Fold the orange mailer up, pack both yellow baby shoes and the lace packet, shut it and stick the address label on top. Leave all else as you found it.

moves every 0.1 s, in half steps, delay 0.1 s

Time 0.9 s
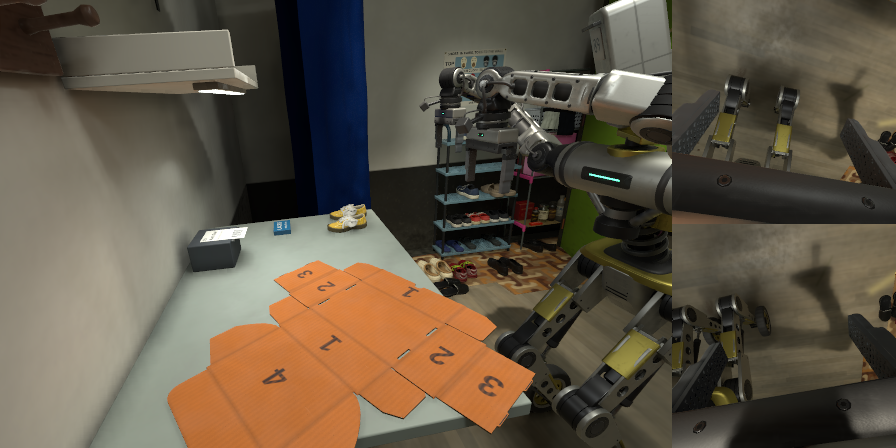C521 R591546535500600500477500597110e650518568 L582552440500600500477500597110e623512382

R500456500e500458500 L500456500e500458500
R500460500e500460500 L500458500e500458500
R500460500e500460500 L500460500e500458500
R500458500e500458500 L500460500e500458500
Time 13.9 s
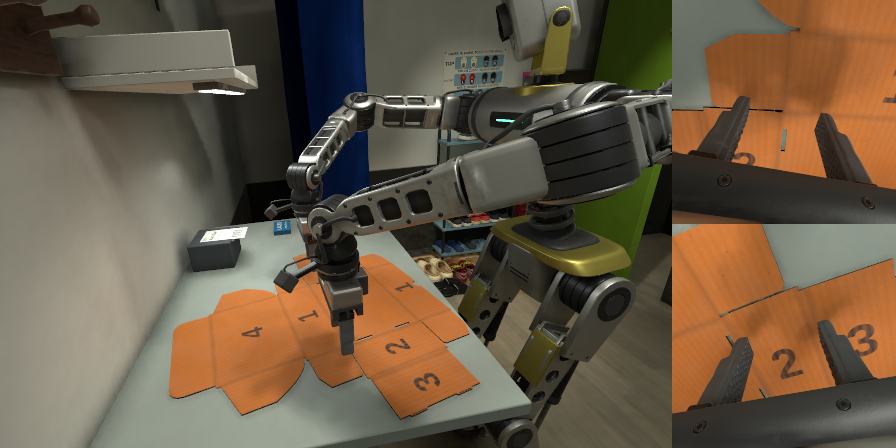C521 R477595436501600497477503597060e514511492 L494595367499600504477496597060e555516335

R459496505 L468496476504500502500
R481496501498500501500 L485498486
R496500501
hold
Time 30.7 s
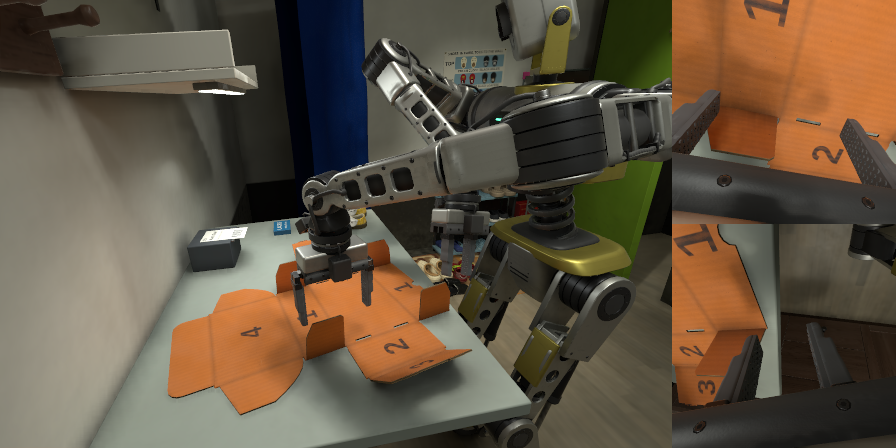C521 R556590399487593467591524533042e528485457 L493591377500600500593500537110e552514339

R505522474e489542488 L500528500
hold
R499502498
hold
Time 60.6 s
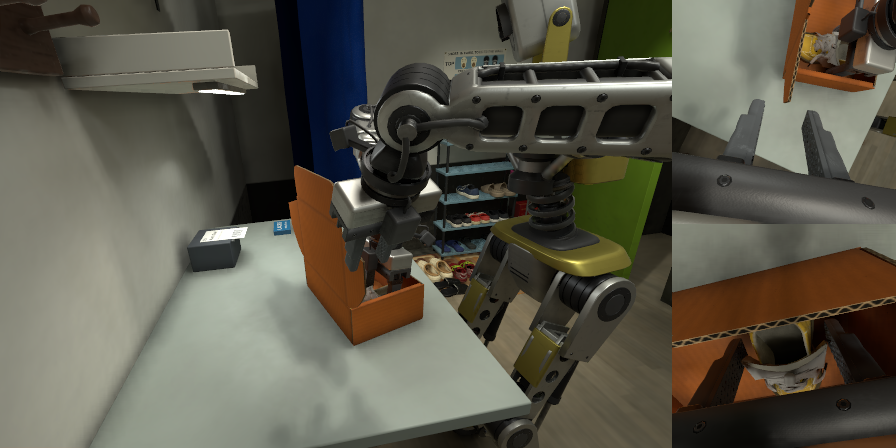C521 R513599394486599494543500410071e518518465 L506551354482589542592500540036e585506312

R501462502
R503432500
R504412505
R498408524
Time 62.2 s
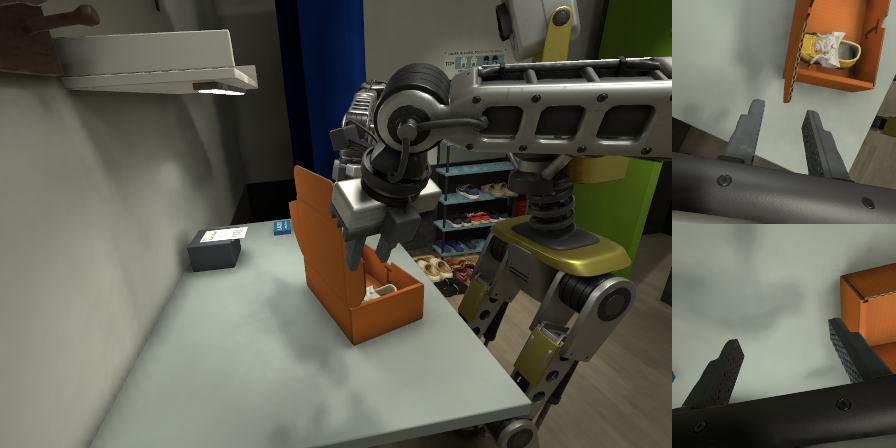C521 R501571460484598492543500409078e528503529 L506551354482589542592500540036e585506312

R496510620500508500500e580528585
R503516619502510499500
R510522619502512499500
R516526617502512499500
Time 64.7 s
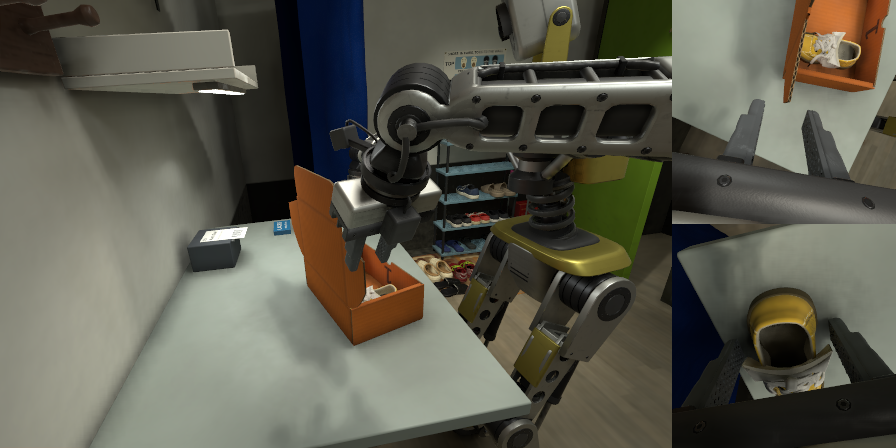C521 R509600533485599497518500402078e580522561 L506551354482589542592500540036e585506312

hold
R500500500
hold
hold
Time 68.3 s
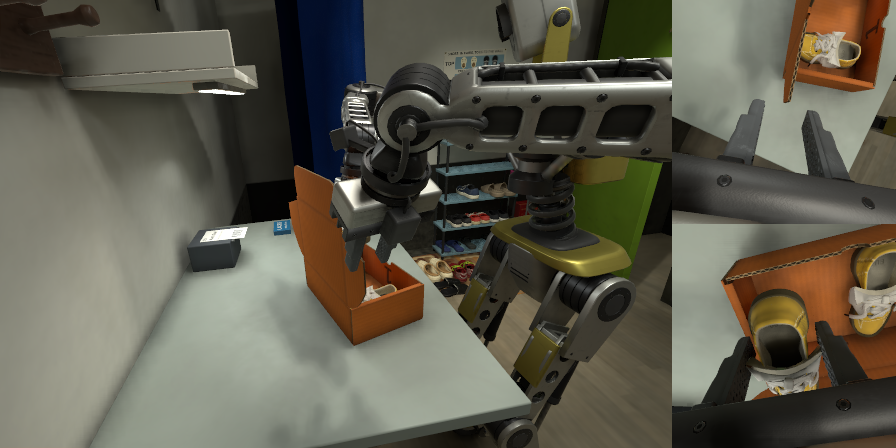C521 R503575420486599494543500410056e516504495 L506551354482589542592500540036e585506312

R509564478
R502574493
R500578500
R498572501
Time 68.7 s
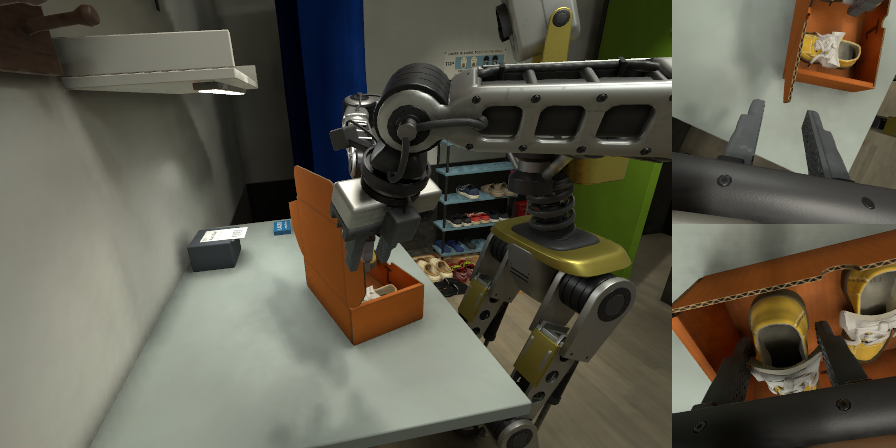C521 R505589416486599494543500410056e514511488 L506551354482589542592500540036e585506312

R498552501e498524491
R500528500500500500516e500508493
R500512500
hold
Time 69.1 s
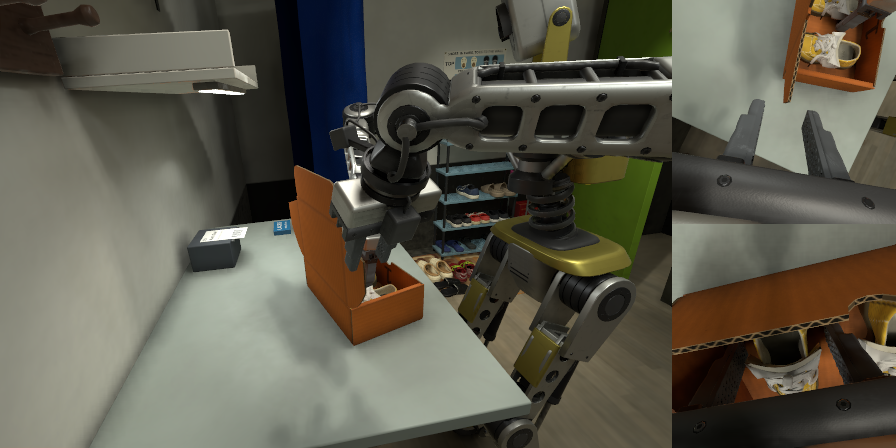C521 R505599416486599494543500410072e514517486 L506551354482589542592500540036e585506312

hold
R500500500
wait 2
R501484502
R503462500
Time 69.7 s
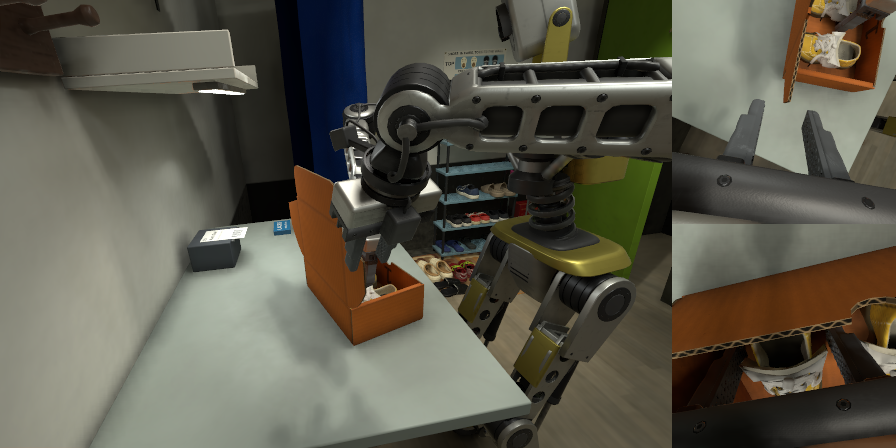C521 R505599416486599494543500410072e514517486 L506551354482589542592500540036e585506312

R503432500
R501412504
R492406523498500501500
R480416544500500503504
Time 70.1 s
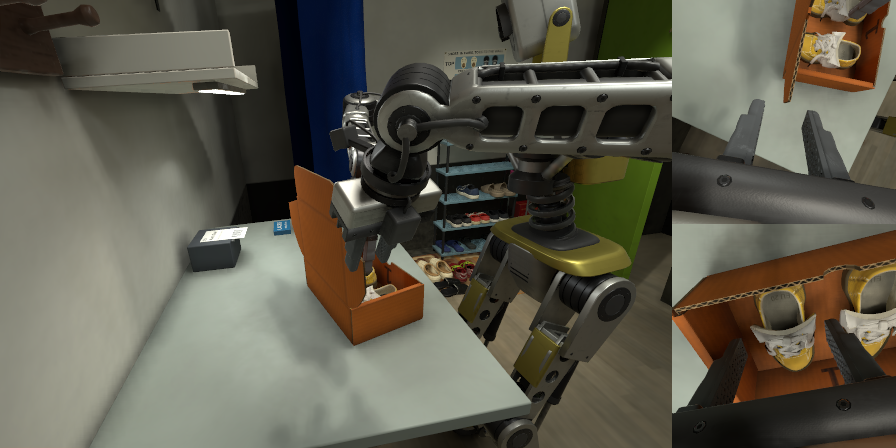C521 R505583416486599493543500410072e514510489 L506551354482589542592500540036e585506312

R463446572500500503500
R450474594498500504510
R444490606e526494603
R442490607498502504509
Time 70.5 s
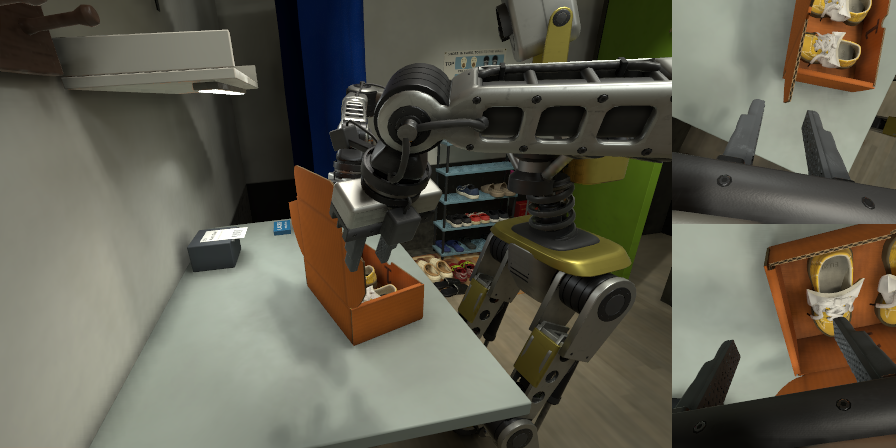C521 R496573433483598492543500410086e517504505 L506551354482589542592500540036e585506312

R442492607498502504500
R442496607498502504509
R438502605498504504500
R436510602501506504506
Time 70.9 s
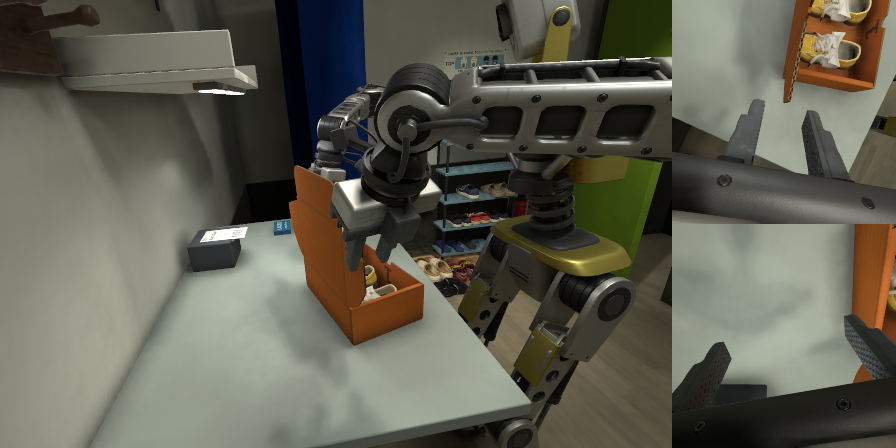C521 R484572457480598490542499409104e525505524 L506551354482589542592500540036e585506312

R435520600501510504500e527510540
R435530597500514503500
R434534596498514501500
R433536594500514500500
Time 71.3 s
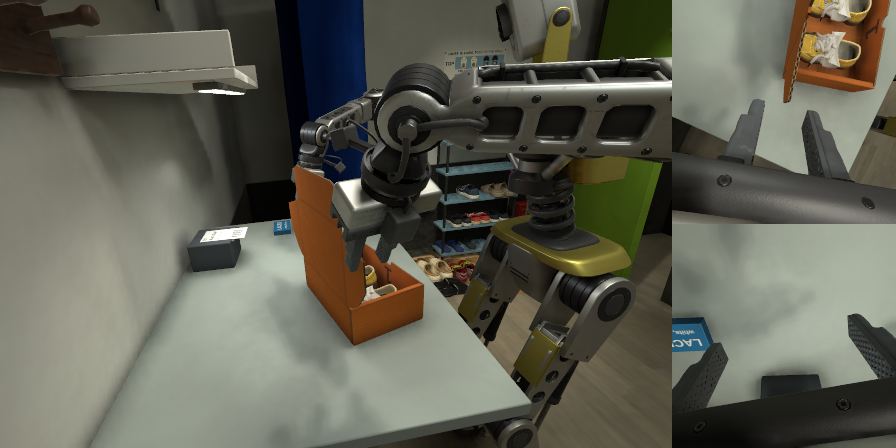C521 R470577478477597491535500406110e531509534 L506551354482589542592500540036e585506312

R431536592501516502500
R431536592500516503500
R434536593500514503500
R438536588501514502500
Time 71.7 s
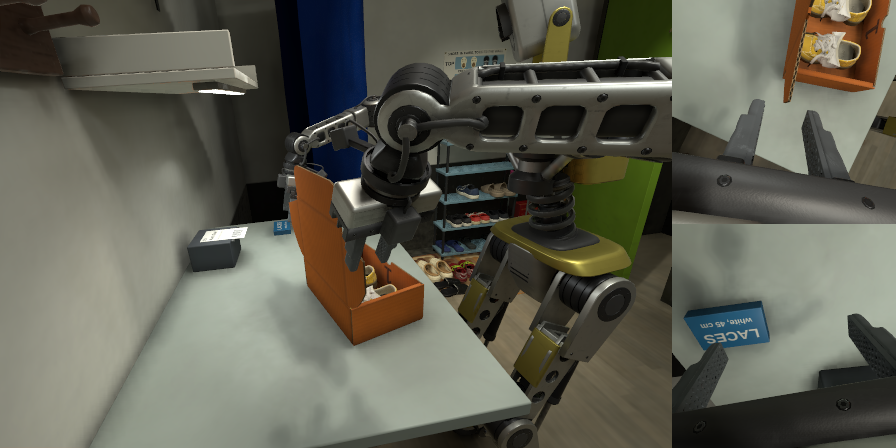C521 R455585499476597493524499403110e531514535 L506551354482589542592500540036e585506312

R451526565501512502500
R468516541
R484508519501502502500
R496502505501502502500
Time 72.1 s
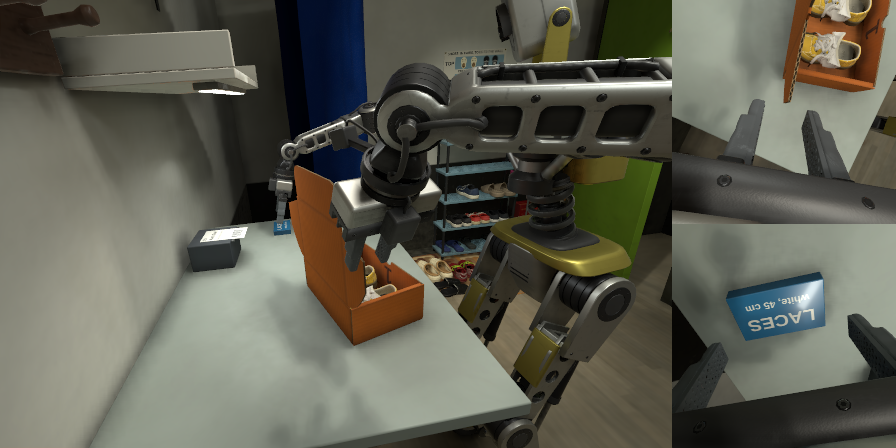C521 R446590512475597495518500402110e528518531 L506551354482589542592500540036e585506312

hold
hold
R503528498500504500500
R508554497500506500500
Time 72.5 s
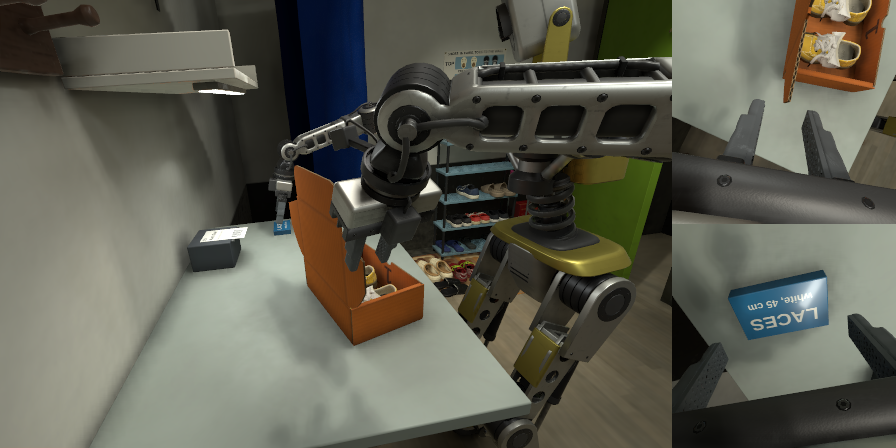C521 R446590512474597496517500401110e528519531 L506551354482589542592500540036e585506312

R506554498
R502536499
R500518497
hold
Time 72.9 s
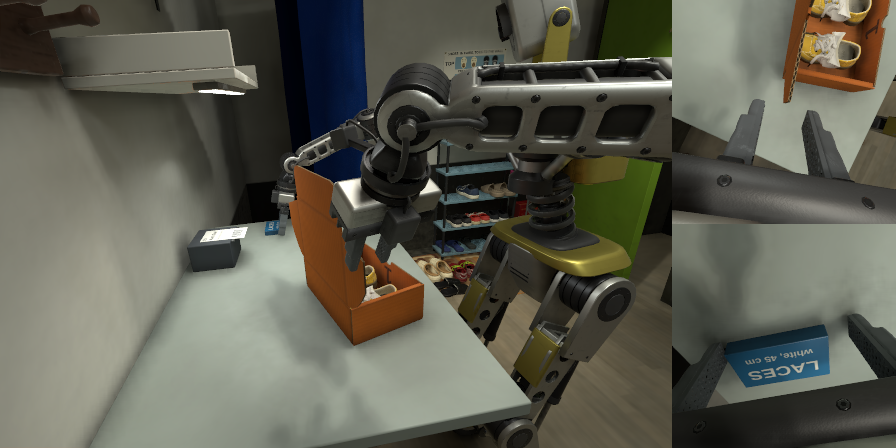C521 R447600511475597497514500401110e527523530 L506551354482589542592500540036e585506312

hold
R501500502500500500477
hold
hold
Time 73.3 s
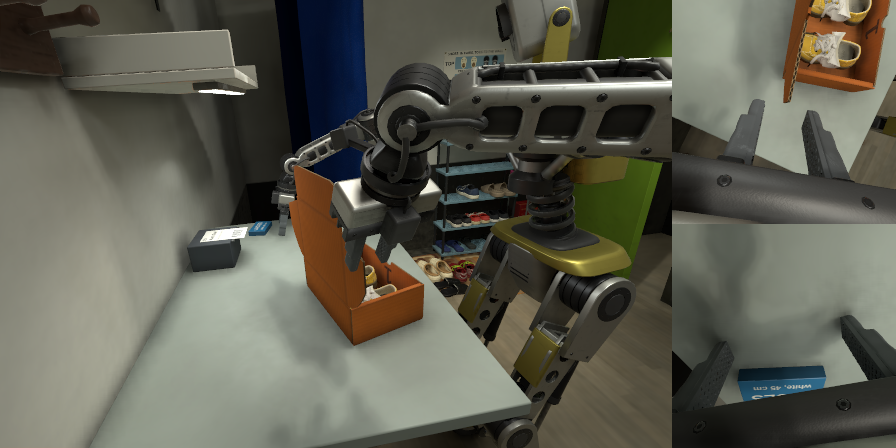C521 R447600511475597497514500401087e527523529 L506551354482589542592500540036e585506312

hold
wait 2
R500482500500500500523e502484503
R493464500500502503500
R467452502499508516500
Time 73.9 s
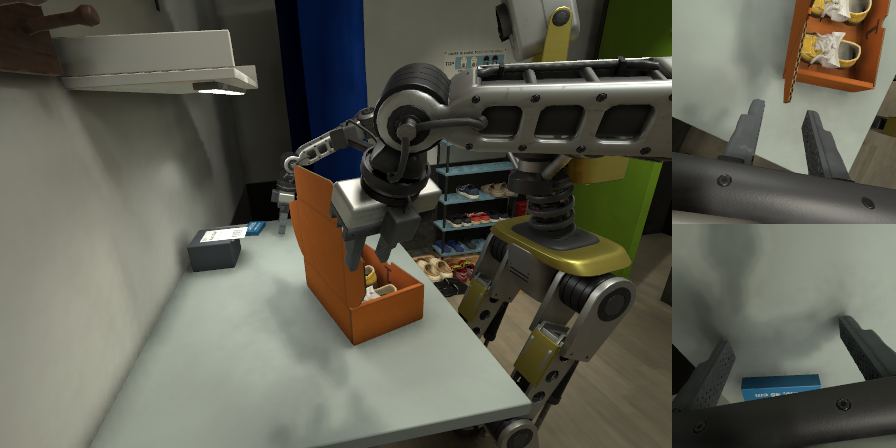C521 R447598512474597497514500401109e528522530 L506551354482589542592500540036e585506312

R438454506499516528500
R413468509498522538500
R404484508498526544500
R420494506499520536500
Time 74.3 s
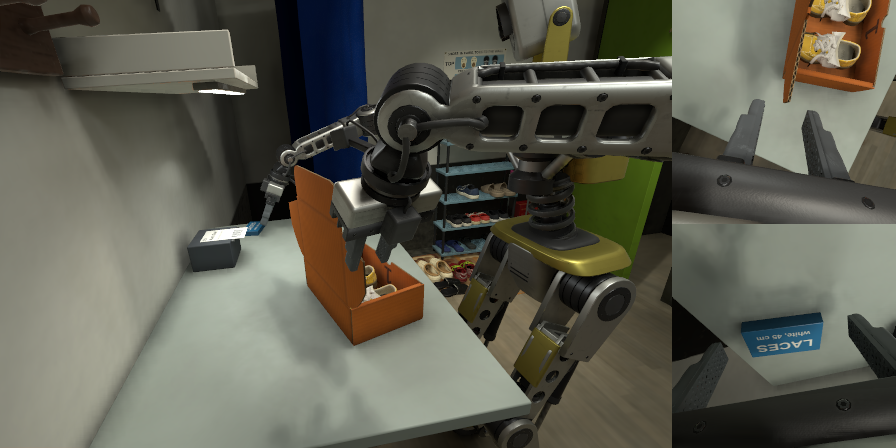C521 R433590513453588500501501400110e526520528 L506551354482589542592500540036e585506312

R446496505499514526500
R472498503
R491500502501502504500
hold
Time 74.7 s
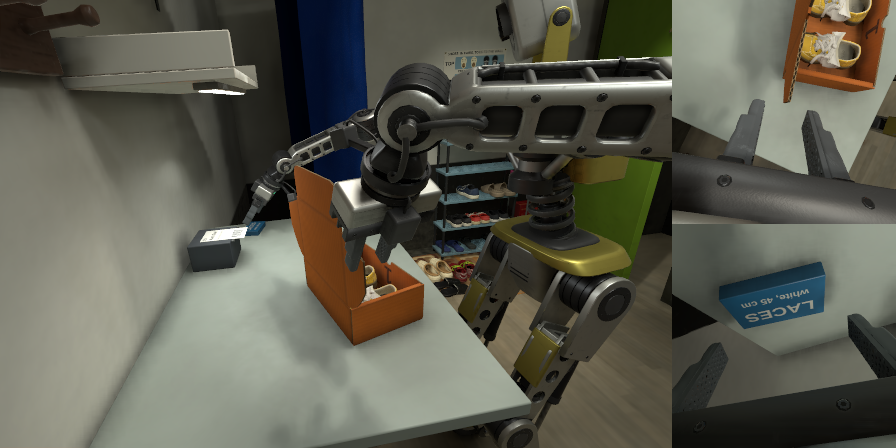C521 R423589514440580504492500400110e523523523 L506551354482589542592500540036e585506312

hold
R500528500500502500500
R500554500500504500500
R502556499
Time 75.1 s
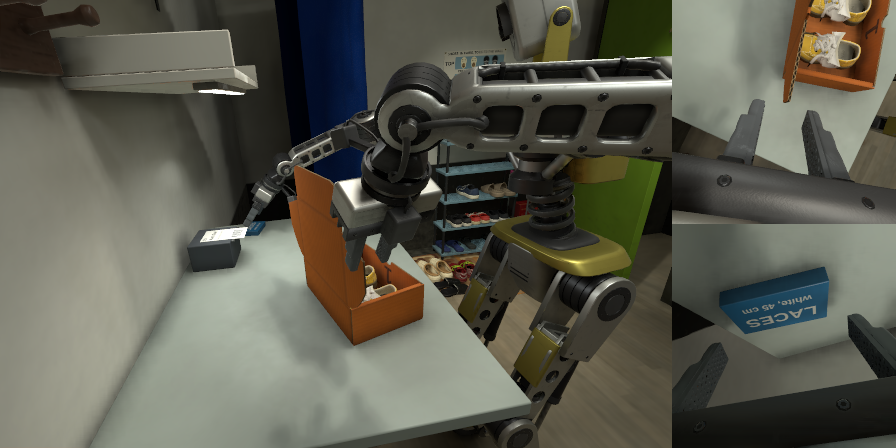C521 R423593514440580505491500400110e523524522 L506551354482589542592500540036e585506312

R500536500
R500516500
hold
hold
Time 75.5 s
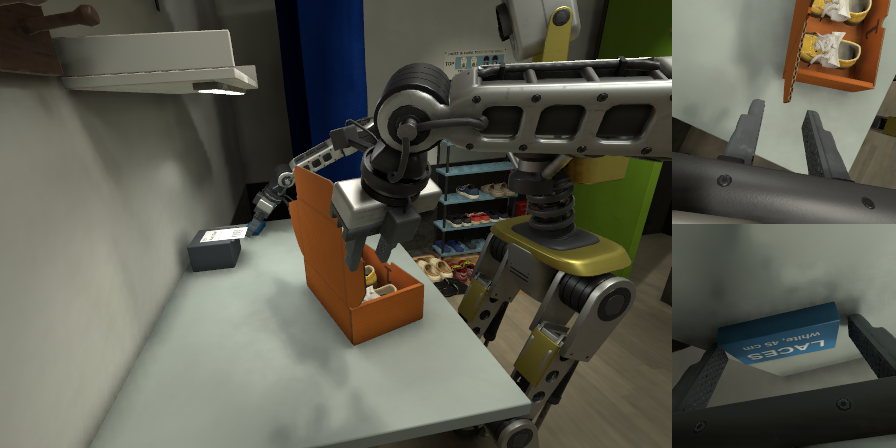C521 R423599514440580506490500400110e522529519 L506551354482589542592500540036e585506312

R500500500500500500477
hold
hold
hold
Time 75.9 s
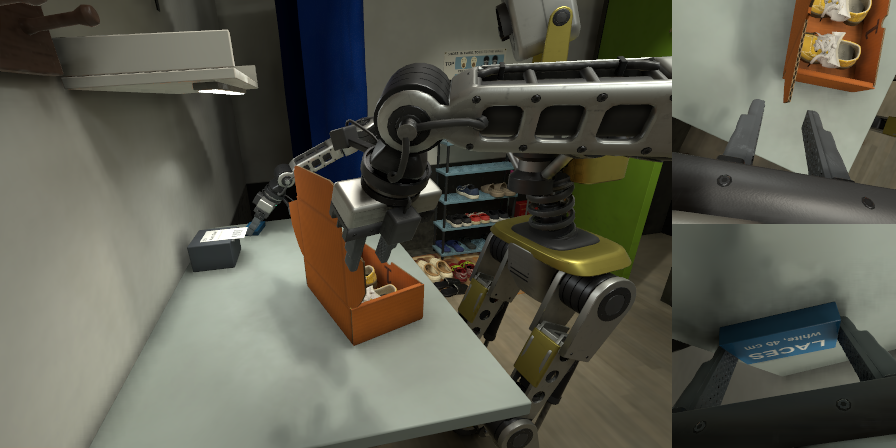C521 R423599514440580506490500400089e522529519 L506551354482589542592500540036e585506312

hold
R500500500500500500497
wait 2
R504482499
R510460497
R524430492500498500500
R540418480500494500500
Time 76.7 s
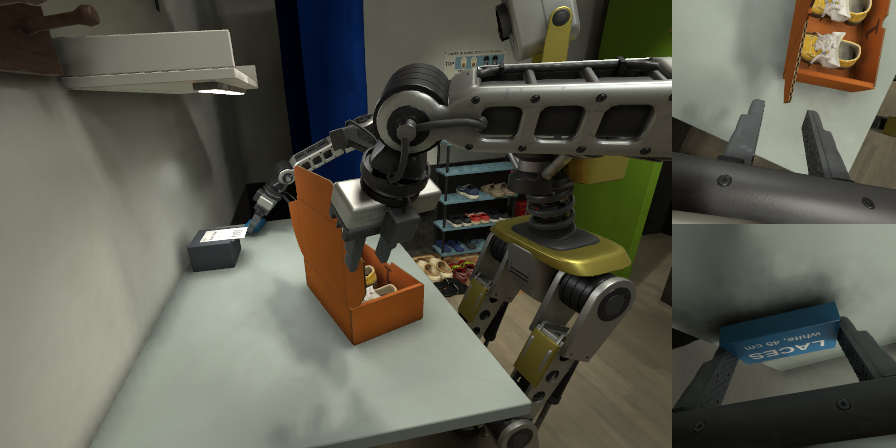C521 R424595514440580506490500400088e523526522 L506551354482589542592500540036e585506312

R565432453500486500500e538442562 Le500502500
R587458426500478500500
R599476412500476500500
R601482411499474498500
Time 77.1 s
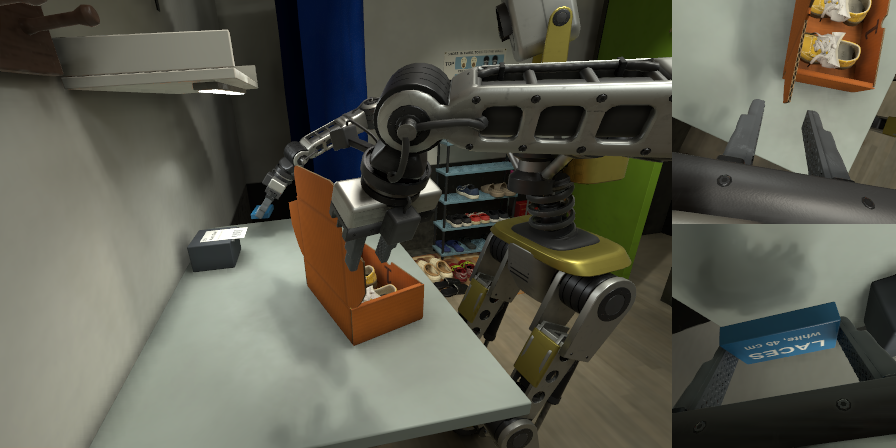C521 R437581504439580500500500400088e531514535 L506551354482589542592500540036e585506312

R600484409499474498500
R599486408500474500500e517492517
R600486407502472499500e514488512
R601486408500472497500e506492505 Le498496501
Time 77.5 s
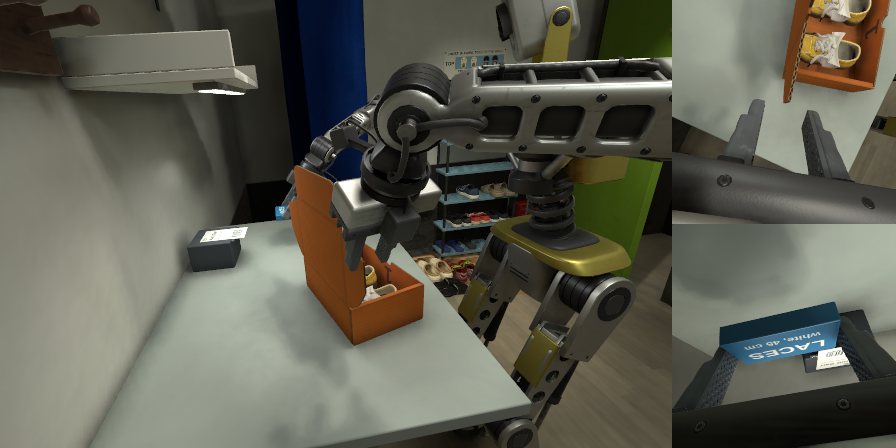C521 R458578485440579489519500402088e538512542 L506551354482589542592500540036e585506312

R599486412499474498500e501498502
R593486414499476498500e490494490
R575492433500480500500e488496487
R548494455500486500500
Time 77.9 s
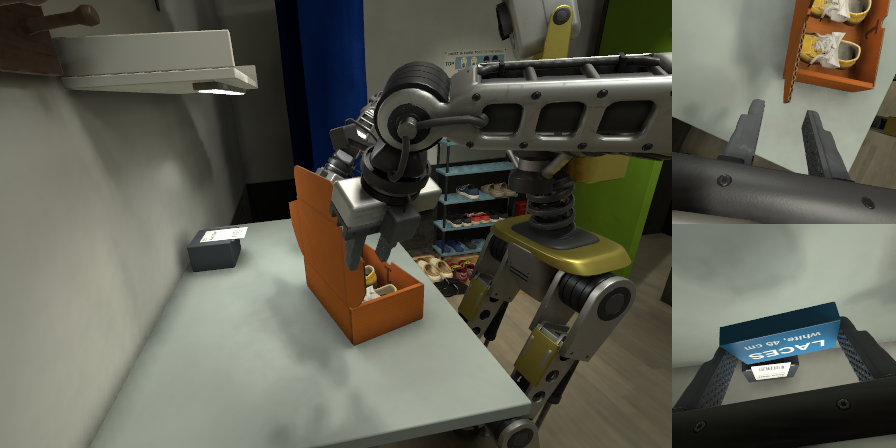C521 R479574466444580478537500407088e538511541 L506551354482589542592500540036e585506312

R523496478
hold
hold
R500500500
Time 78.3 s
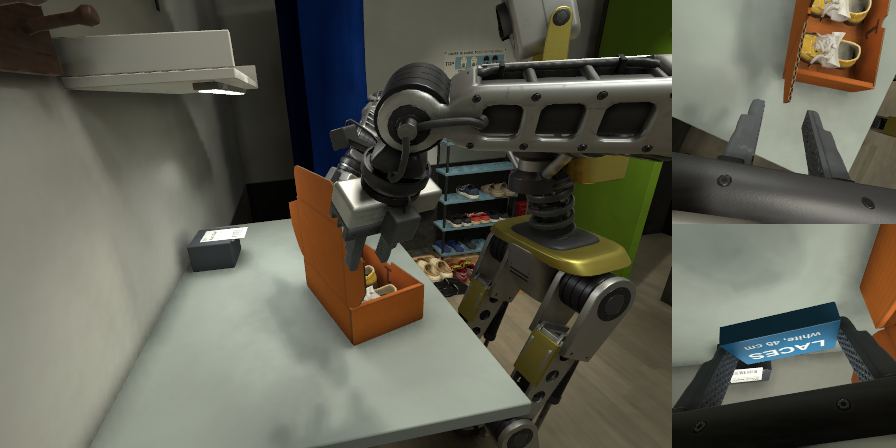C521 R486574459445580474543500410088e536511540 L506551354482589542592500540036e585506312

R502500496
R509500478
R517500455
R530500426
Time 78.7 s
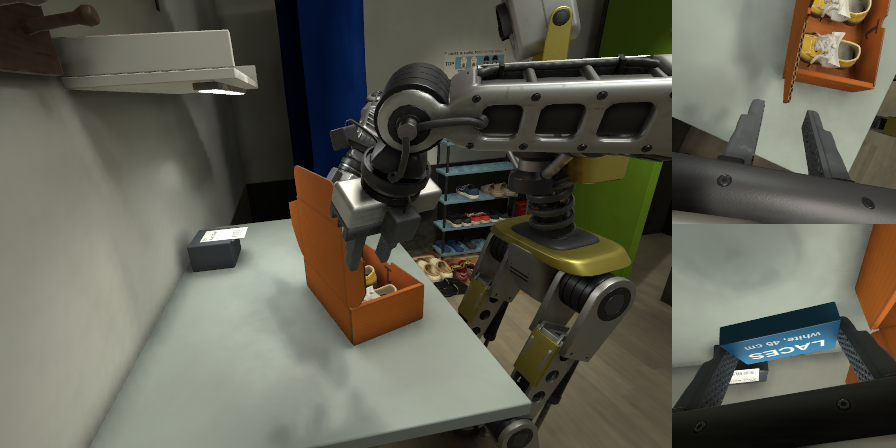C521 R487574456445580474543500410088e535511539 L506551354482589542592500540036e585506312

R541500403e438492412
R546500390e435490391
R547500388e443496385
R547500388e453502378
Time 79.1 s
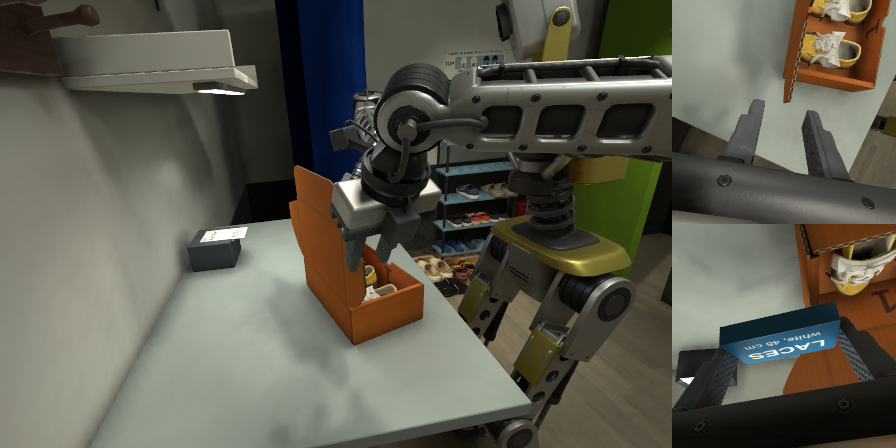C521 R496574435445580474543500410088e523509522 L506552354482589542592500540036e585506312

R545500392e466504379
R539500402
R536504417
R527518435
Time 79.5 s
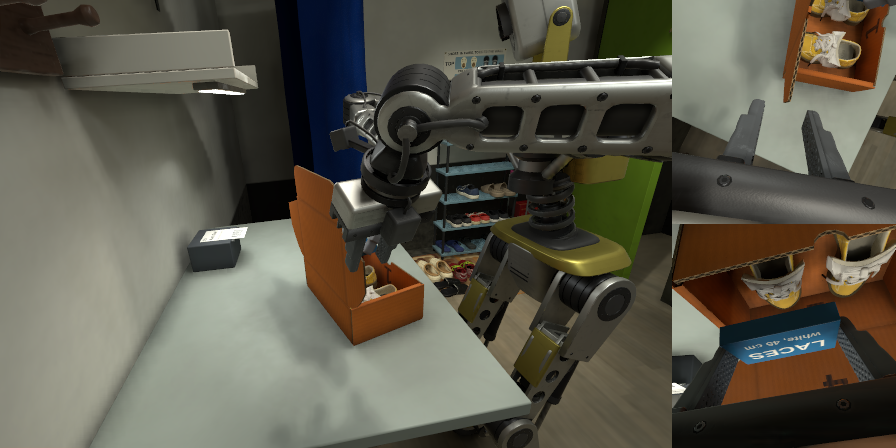C521 R505574413445580475543500410088e515510496 L506552354482589542592500540036e585506312

R517540455
R508554477500498500500
R502558493e501528484
R500546500
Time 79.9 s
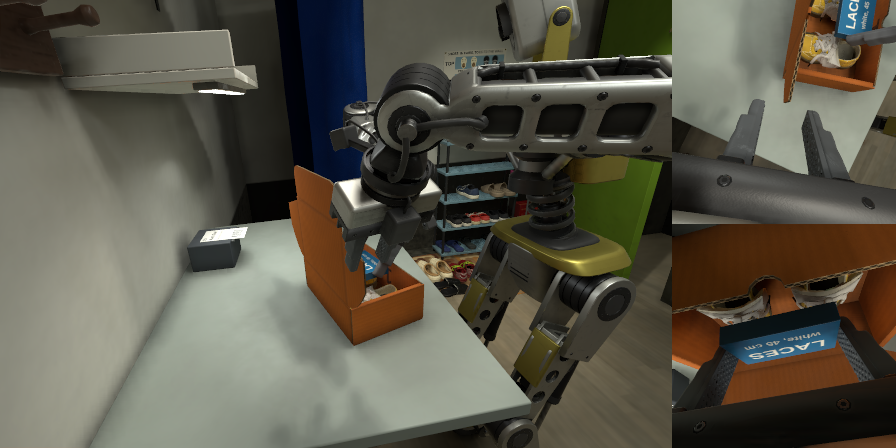C521 R508583405446580474543501410088e514516484 L506551354482589542592500540036e585506312

R500526500500500500516
R500512500
R500506500
hold
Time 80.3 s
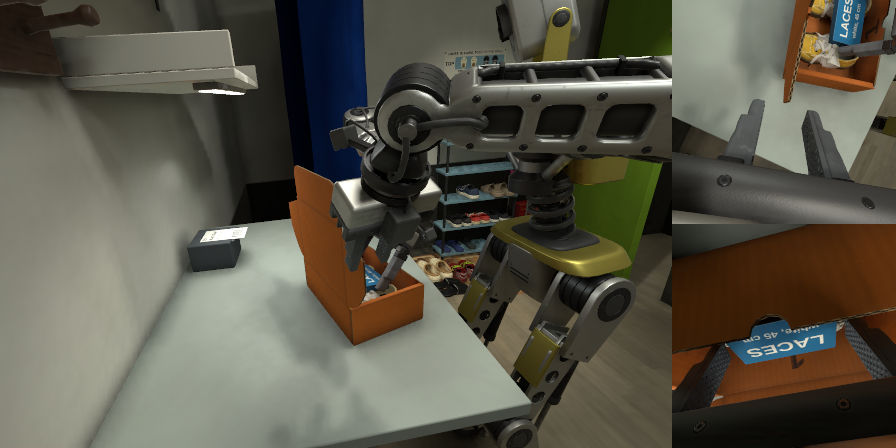C521 R508588405446580474543501410104e514520483 L506551354482589542592500540036e585506312

hold
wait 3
R501484502
R501464504500498500500
R495442516500492497500
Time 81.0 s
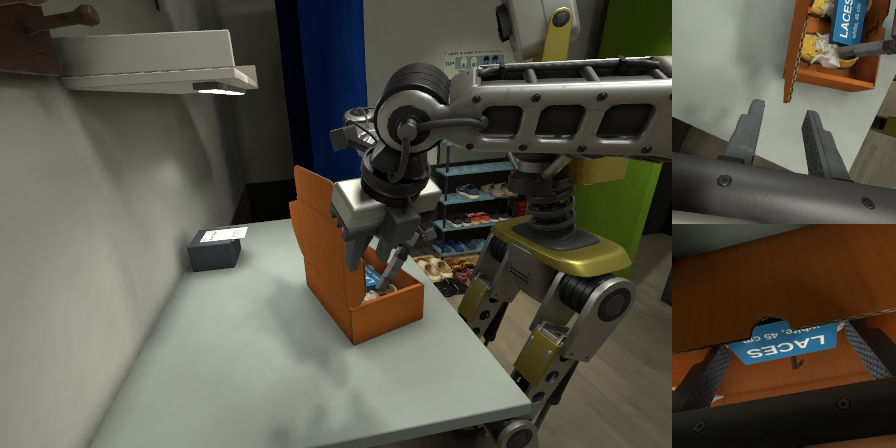C521 R508587405446580474543500410104e514519483 L506551354482589542592500540036e585506312

R486432532505482494495
R473440555508466491500e510442595
R463456572512454489487
R458466581512450489500
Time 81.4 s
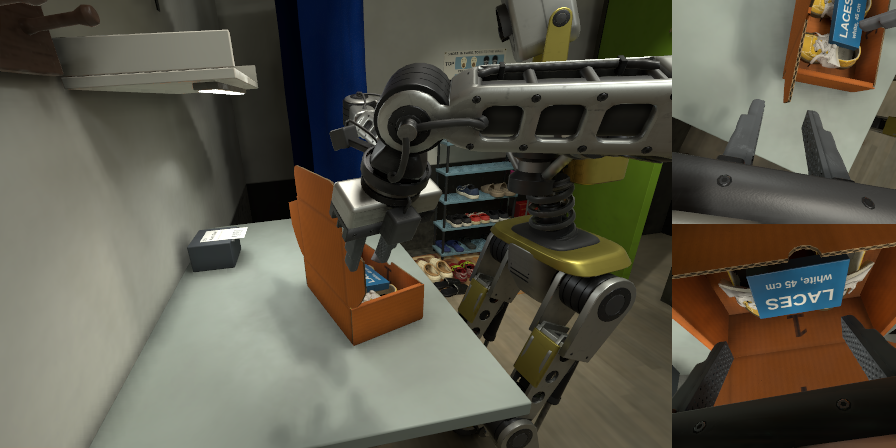C521 R505574412453583470556502417099e515509496 L506551354482589542592500540036e585506312

R455468580512448489490
R454466579512446489500
R455466580513446488489
R453466582513444488500
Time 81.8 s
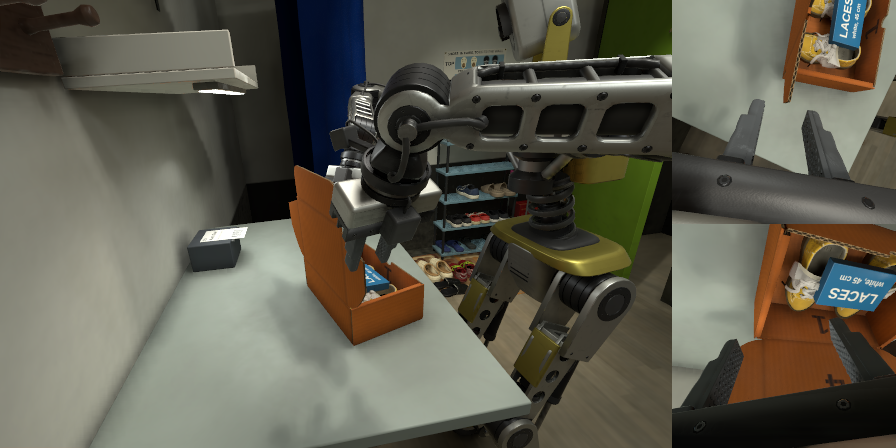C521 R496567429473589463583501444079e522504519 L506551354482589542592500540036e585506312

R451464575512442489489
R442462550506432491500e492520493
R434462521499422496488e473526460
R435468486493424500500e461520430
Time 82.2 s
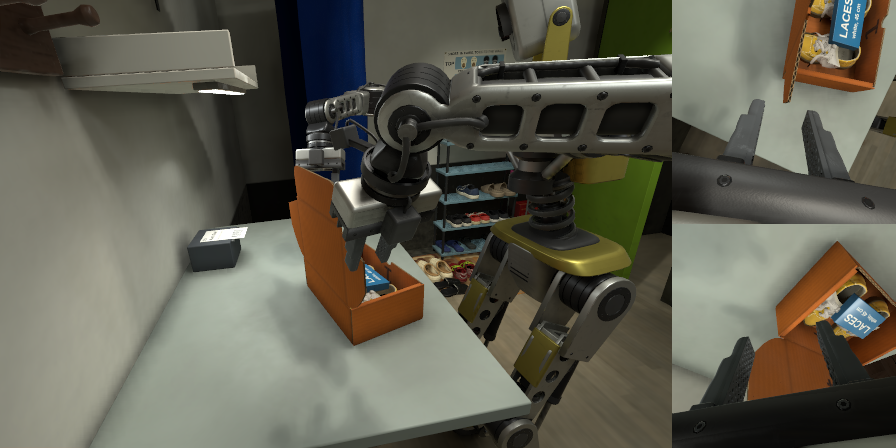C521 R484558445497593463599497484057e525506525 L506551354482589542592500540036e585506312

R437472462488430504491e459508406
R449480458488444504500
R464486467490462503500
R478492484494480502500
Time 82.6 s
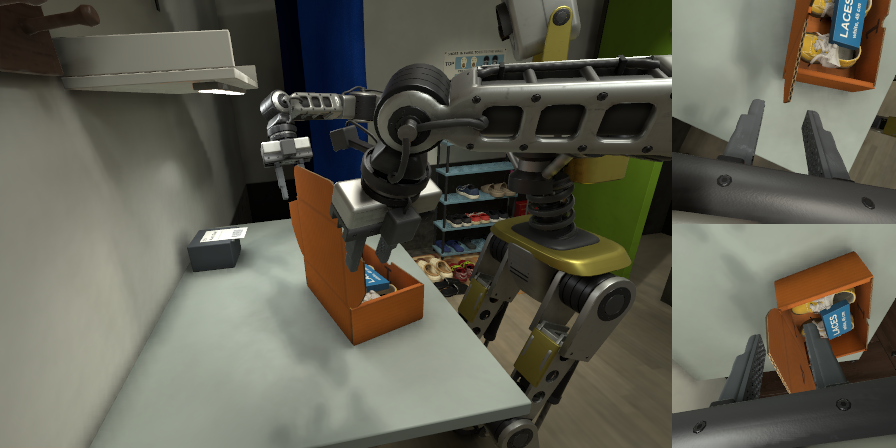C521 R471552439517590460594498534036e517509508 L506552354482589542592500540036e585506312

R491498494498492501500
hold
hold
R502512493506500505500 L502512509488498494500
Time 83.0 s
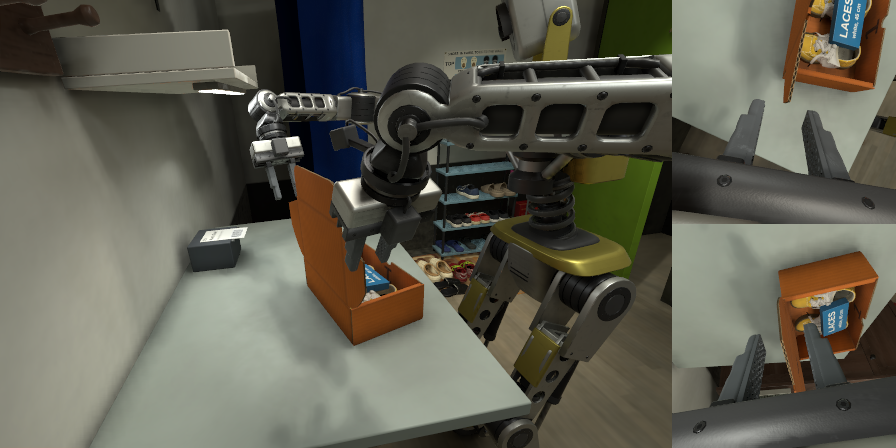C521 R469551437520589459590499543036e516509501 L506551354482589542592500540036e585506312

R505528486512500506500 L500526517477496489500
R509542481512500506500 L499538523473496487500
R510550480512502506492 L499546523477496489492
R510544480 L497544517485498493500
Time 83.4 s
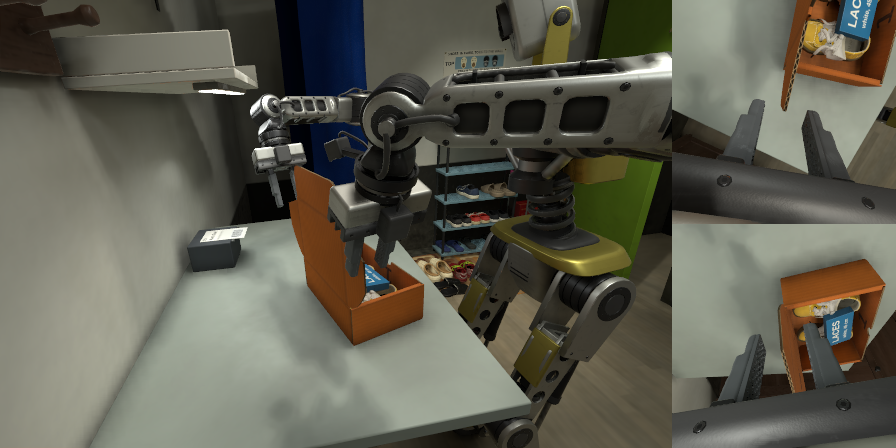C521 R470557434517592465590500543036e515510500 L506556357487595530591499542036e580504314

R507534485503500500472 L497536510494500499470
R502520493500500500500 L499520506500498500500
R502508499500502500500
hold
